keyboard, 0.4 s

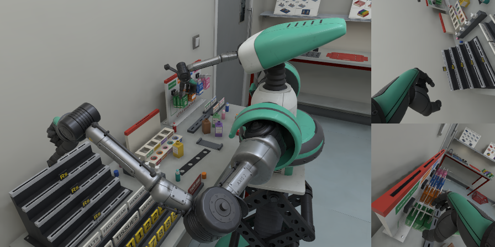R -28 655 1443, -18 98 11, 48 -1 87, 67, tips 15 5 124, 21 87 126, 3 87 126, -12 87 122, -27 88 110. L -353 425 583, -69 72 -4, 6 -1 -100, 24, tips 15 -20 124, 15 -74 126, 6 -43 74, -10 -40 66, -21 -39 59. Base. Camera 1675, -2 51 86, 100 3 0

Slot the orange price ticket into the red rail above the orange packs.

R> d9 r49 s6
